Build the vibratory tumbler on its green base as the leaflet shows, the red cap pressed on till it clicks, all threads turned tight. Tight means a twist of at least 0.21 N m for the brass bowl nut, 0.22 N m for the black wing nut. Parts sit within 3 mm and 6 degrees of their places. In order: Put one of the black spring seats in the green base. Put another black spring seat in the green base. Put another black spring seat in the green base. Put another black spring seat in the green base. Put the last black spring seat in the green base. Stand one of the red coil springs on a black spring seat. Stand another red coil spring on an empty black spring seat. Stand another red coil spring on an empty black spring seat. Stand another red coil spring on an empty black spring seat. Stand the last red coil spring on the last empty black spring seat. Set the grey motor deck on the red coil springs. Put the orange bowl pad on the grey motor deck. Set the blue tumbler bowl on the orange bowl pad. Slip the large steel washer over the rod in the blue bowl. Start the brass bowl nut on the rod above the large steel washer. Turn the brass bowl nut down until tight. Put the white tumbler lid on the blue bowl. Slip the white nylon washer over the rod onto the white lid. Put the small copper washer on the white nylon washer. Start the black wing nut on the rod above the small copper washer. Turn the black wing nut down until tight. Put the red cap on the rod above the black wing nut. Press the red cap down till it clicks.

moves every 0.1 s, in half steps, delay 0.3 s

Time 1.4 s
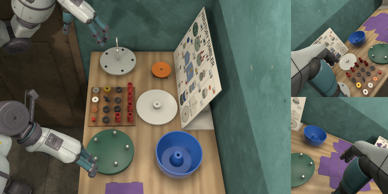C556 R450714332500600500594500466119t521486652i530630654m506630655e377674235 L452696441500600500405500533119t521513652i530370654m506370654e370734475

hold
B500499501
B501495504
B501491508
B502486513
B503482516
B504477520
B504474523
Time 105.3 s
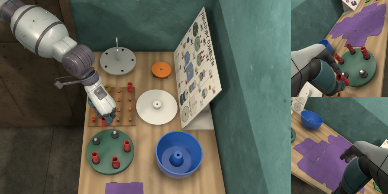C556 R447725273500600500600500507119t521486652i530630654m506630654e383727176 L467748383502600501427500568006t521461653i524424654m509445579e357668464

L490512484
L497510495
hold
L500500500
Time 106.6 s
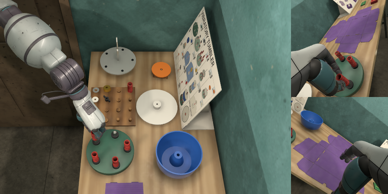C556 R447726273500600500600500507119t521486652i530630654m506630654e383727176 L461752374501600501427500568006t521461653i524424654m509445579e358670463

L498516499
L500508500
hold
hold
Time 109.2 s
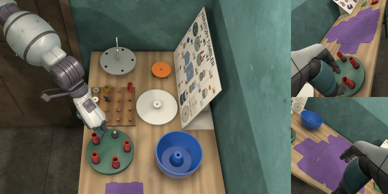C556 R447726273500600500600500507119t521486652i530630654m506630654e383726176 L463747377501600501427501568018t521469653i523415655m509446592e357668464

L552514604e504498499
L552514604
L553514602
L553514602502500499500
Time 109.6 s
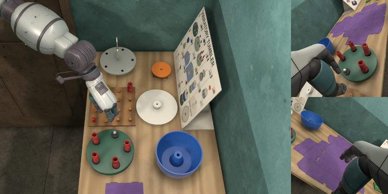C556 R447726273500600500600500507119t521486652i530630654m506630654e383727176 L472749398501600500427501568018t521469653i523415655m509445593e356667464

L551514601
L546514596e525510487
L543512586e529508486
L537512572e527510485
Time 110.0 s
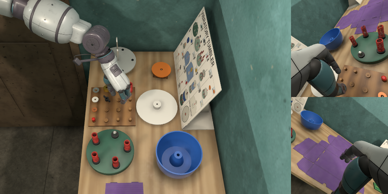C556 R447726273500600500600500507119t521486652i530630654m506630654e384727176 L483752420501600500427500569018t521469653i523415655m509445593e359671462

L527518554e525514487
L520518537
L509522519
L502516507
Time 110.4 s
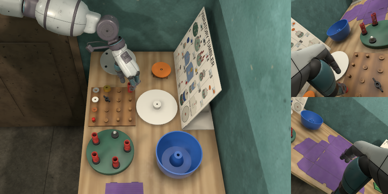C556 R447726273500600500600500507119t521486652i530630654m506630654e383727176 L491755435501600500427501568018t521469653i523415655m509445593e365673459

L499508502
hold
hold
L501510498
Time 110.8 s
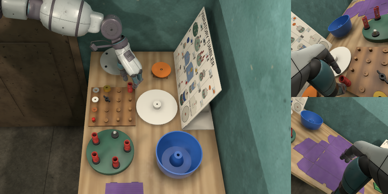C556 R447726273500600500600500507119t521486652i530630654m506630654e384727176 L492759438501600501427500568018t521469653i523415655m509445593e367675458

L502518499501500498500
L501520498
L500516500
hold
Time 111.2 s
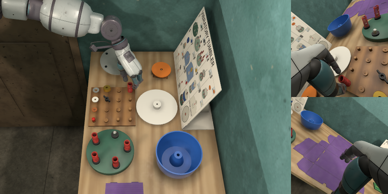C556 R447726273500600500600500507119t521486652i530630654m506630654e384727176 L492761438502600501427500568018t521469653i523415655m509445593e367676458

hold
hold
hold
Lt500498500i500502500
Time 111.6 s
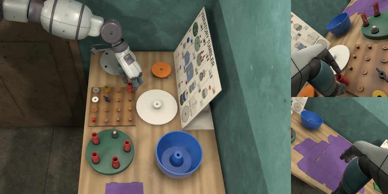C556 R447726273500600500600500507119t521486652i530630654m506630654e384727176 L492763438502600501427501568018t521469653i523415655m509445593e367677458

Lt500494500i501506500
Lt500491500i501509500
Lt500495500i501506500
Lt500496500i500506500
Lt500497499i500504499
Lt501490497i502510497m500500497
Lt502483495i503516495m500501496
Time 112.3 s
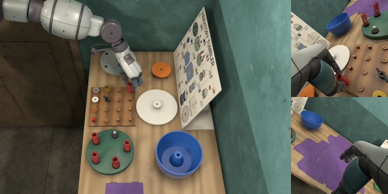C556 R447726273500600500600500507119t521486652i530630654m506630654e384727176 L492763438502600501427501568009t521463654i523422655m509445593e367677458

Lt502482494i503517494
L500490500t502482495i503518494m500500496
L500480500m500500496
L500468500m500500496
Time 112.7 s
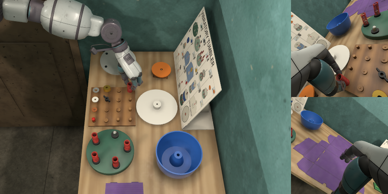C556 R447726273500600500600500507119t521486652i530630654m506630654e384727176 L492763438502600501427501568006t522461653i524424655m509446590e367677458

L499462496m500500496
L496460474e491478508
L487466446m500500496e488476511
L479476418e486480510
